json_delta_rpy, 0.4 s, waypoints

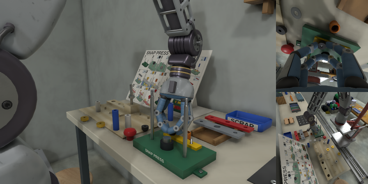R 708 55 871, -29 -7 -95, 38 -92 -4, 17, tips 18 -16 146, 18 17 146, -18 4 142, -18 -5 142. Camera 325 -316 1104, 57 79 -22, 81 -59 -2

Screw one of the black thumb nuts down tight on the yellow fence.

{"arm": {"position": {"x": -2.5, "y": 6.9, "z": 0.0}, "rotation": {"roll": -1.9, "pitch": 0.2, "yaw": -27.1}, "grip": 0.02, "thumb": {"thumb_x": 0.1, "thumb_y": 28.7, "thumb_z": -15.8}, "index": {"index_x": 0.0, "index_y": -40.7, "index_z": -24.9}, "middle": {"middle_x": 0.0, "middle_y": -27.7, "middle_z": -18.8}, "ring": {"ring_x": 0.0, "ring_y": 27.0, "ring_z": -18.0}}}
